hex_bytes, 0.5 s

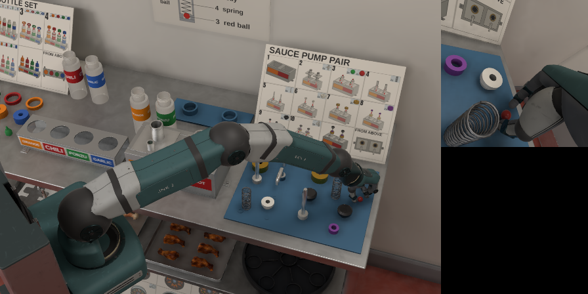R 359 1330 1100, 0 100 0, 92 0 39, 13, tips 15 27 124, 15 66 126, 7 43 74. Base. Camera 1350, -2 71 70, 100 3 0

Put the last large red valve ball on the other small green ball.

7FF804835800800800FB080281C80080E7B4802800800800800800800
